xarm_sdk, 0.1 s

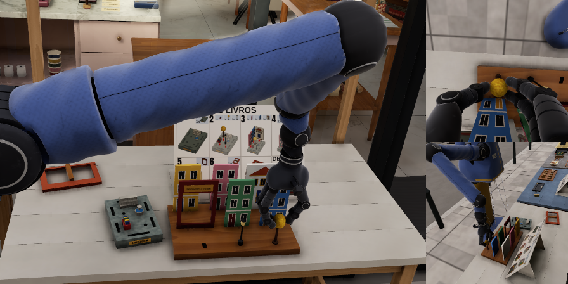R 422 -872 107, 0 -1 -100, 6 100 -1, 29, tips 0 -25 177, 15 26 179, -15 26 178. Base. Camera -678 -368 993, 84 -23 -49, -21 -97 8
arm.set_servo_cartesian([422.4, -871.9, 106.7, -179.7, 0.3, 176.4])
arm.set_gripper_position(161)
arm.move_thumb(0.0, -25.1, 177.2)
arm.move_index(15.2, 26.3, 178.5)
arm.move_middle(-15.2, 26.1, 178.3)
base.move(0.0, 0.0, 0.0)

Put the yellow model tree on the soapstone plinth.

arm.set_servo_cartesian([422.6, -872.1, 106.6, -179.7, 0.3, 176.4])
arm.set_gripper_position(72)
arm.move_thumb(0.0, -17.3, 174.4)
arm.move_index(15.2, 20.2, 176.7)
arm.move_middle(-15.2, 20.4, 176.5)
